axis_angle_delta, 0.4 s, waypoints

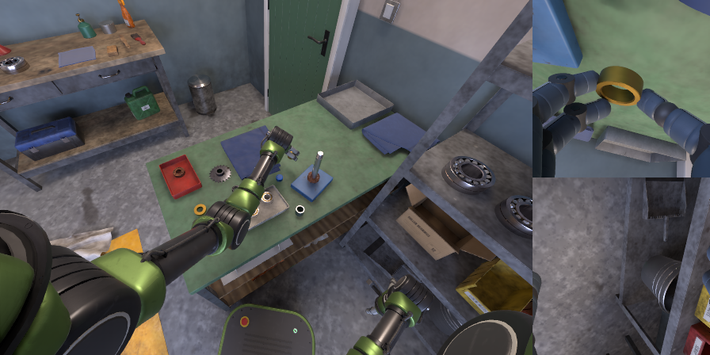R 288 -399 722, 32 -27 -91, 68 -60 42, 126, tips 0 -75 146, 12 74 147, -12 74 147. L 776 -2 917, 34 -46 -82, 65 75 -15, 23, tips 0 20 144, 12 -24 146, -12 -15 145. Base. Camera 106 10 1642, 58 9 -81, 15 -99 0

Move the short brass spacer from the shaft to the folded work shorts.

right position: 0.0 0.0 0.0; index: 0.0 0.0 0.0; middle: 0.0 0.0 0.0
left position: -0.1 0.0 -7.3; rotation: 0.31 -0.79 0.54 0.2; gripper: 0.8; thumb: 0.0 -1.4 -0.5; index: 0.0 1.8 -0.6; middle: 0.0 0.6 -0.3
base: 0.0 0.0 0.0
